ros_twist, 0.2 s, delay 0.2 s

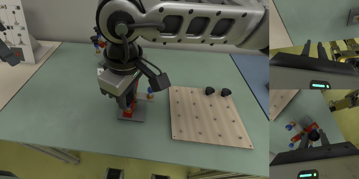R 301 51 964, 0 0 -100, -91 41 0, 34. L 330 349 1052, 0 0 -100, -38 -93 0, 25. Base. Camera 115 9 1242, 62 7 -78, 12 -99 0

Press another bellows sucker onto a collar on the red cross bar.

right_twist: {linear: {x: 0.000, y: 0.000, z: 0.000}, angular: {x: 0.00, y: 0.00, z: 0.00}}
right_gripper: {position: 0.053}
left_twist: {linear: {x: 0.000, y: 0.000, z: 0.000}, angular: {x: 0.00, y: 0.00, z: 0.00}}
left_gripper: {position: 0.025}
cmd_vel: {linear: {x: 0.000, y: 0.000}, angular: {z: 0.00}}
